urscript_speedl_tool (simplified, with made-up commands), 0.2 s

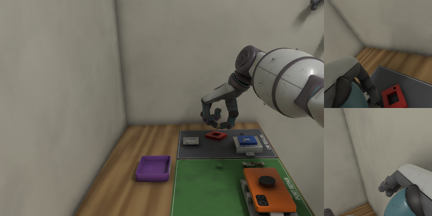R 543 -2 1003, -68 63 -37, -64 -26 72, 119, tips 21 -14 152, 30 130 154, 6 130 155. L 160 353 946, -3 100 2, 83 4 -56, 1, tips 24 -42 133, 27 -72 136, 9 -55 82. Camera 397, -2 28 96, 100 6 0

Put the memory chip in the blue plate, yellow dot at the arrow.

right: speedl(in_tool([0.000, 0.000, 0.000, 0.00, 0.00, 0.00]), a=5)
right: rq_move(0)
right: set_thumb([0.000, 0.000, 0.000])
right: set_index([0.000, 0.000, 0.000])
right: set_middle([0.000, 0.000, 0.000])
left: speedl(in_tool([-0.014, 0.120, -0.003, -0.02, -0.02, -0.67]), a=5)
left: rq_move(255)
left: set_thumb([0.000, 0.000, 0.000])
left: set_index([0.000, 0.000, 0.000])
left: set_middle([0.000, 0.000, 0.000])
